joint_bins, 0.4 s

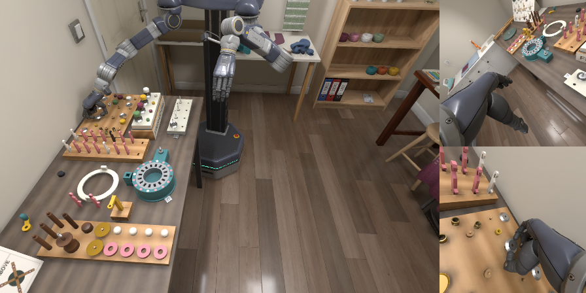R joints 46 65 -72 63 28 -74 61, 637 -406 876, 1 1 -100, 70 -71 0, 17, tips 17 24 107, 17 68 108, 6 43 66, -10 41 59, -21 40 53. L joints 41 82 -56 94 56 -97 38, 560 204 1097, 0 0 -100, -100 0 0, 96, tips 15 12 123, 21 -106 124, 4 -106 125, -13 -107 122, -28 -104 102. Torso joints 566. Base. Camera 1361 421 1629, -67 -18 -72, -27 96 1

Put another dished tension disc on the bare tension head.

128 150 140 145 143 98 120 5 128 128 128 128 128 128 128 129 128 128 128 128 128 128 128 128 129 129 128 129 128 128 255 128 128 128 128 128 128 128 128 128 128 128 128 128 128 128 127 128 128 128
